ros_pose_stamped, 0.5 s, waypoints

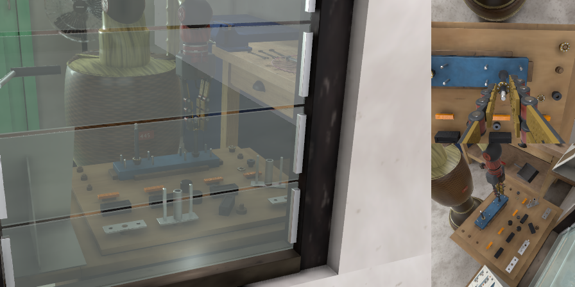R 481 41 135, 4 0 -100, 0 100 0, 20. Base. Camera 1772 -566 596, -83 43 -34, 45 89 2
pose: {position: {x: 0.4813, y: 0.0414, z: 0.1355}, orientation: {x: 0.001, y: 1.000, z: -0.002, w: 0.022}}
gripper: {position: 0.0198}
base: {forward: 0.0000, left: 0.0000, turn_left: 0.000}

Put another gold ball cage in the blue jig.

pose: {position: {x: 0.4806, y: 0.0411, z: 0.0733}, orientation: {x: 0.001, y: 1.000, z: -0.002, w: 0.021}}
gripper: {position: 0.0000}
base: {forward: 0.0001, left: 0.0000, turn_left: 0.000}
